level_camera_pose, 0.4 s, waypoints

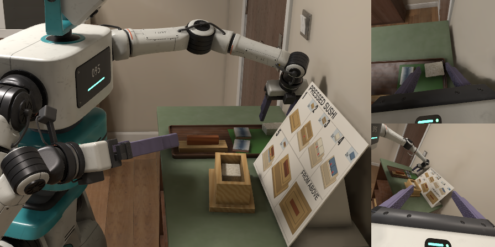R -62 455 961, 69 14 71, 69 -40 -60, 128. L 317 696 1714, -9 85 52, 98 0 17, 83. Base. Camera 1605, 1 39 92, 100 -3 0
R485614490569514571569460440128 L579674679491585552598500517083 B500500500

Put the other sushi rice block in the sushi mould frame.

R484614490 L579682681490585552598500519083
